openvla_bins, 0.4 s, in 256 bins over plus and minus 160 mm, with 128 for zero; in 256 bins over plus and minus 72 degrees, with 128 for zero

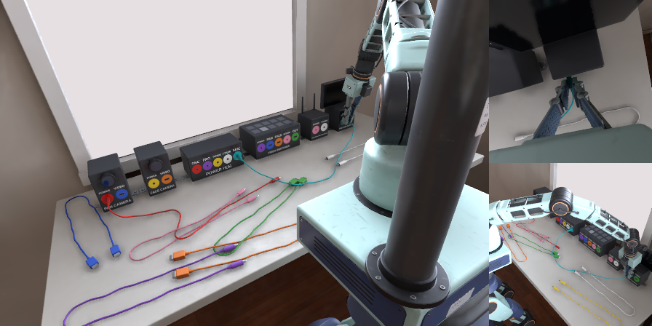R 419 -181 1157, -2 72 69, 89 -31 35, 10. Base. Camera 1303, -10 -86 -50

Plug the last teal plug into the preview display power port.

129 129 127 127 128 128 47 128 128 128
